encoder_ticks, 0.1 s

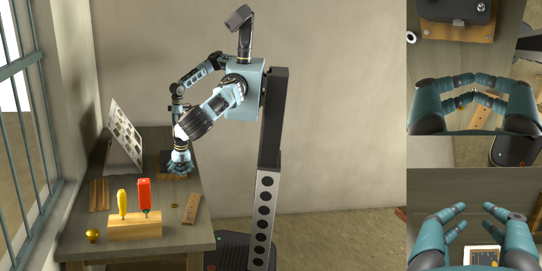R joints 91 55 -118 104 82 -63 -60, 445 -261 101, 1 -1 -100, -34 94 -1, 28, tips 19 -22 131, 19 22 131, -19 22 131, -19 -22 131. L joints 71 77 -114 136 -126 61 -88, 278 237 73, 3 -8 -100, -92 -40 1, 0, tips 19 7 108, 19 -7 108, -19 -9 109, -19 8 109. Torso joints 804. Base. Camera -80 1470 830, 19 -90 -40, -98 -22 2
3081,2679,704,3232,2984,1328,1369,28,19,-22,131,19,22,131,-19,22,131,-19,-22,131,2861,2920,747,3600,613,2743,1052,0,19,7,108,19,-7,108,-19,-9,109,-19,8,109,804,0,0,2048

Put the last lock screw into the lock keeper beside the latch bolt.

3081,2681,704,3233,2984,1328,1369,28,19,-23,131,19,22,131,-19,22,131,-19,-22,131,2889,2777,806,3534,693,2792,1095,0,19,6,108,19,-5,108,-19,-7,108,-19,6,108,804,0,0,2048
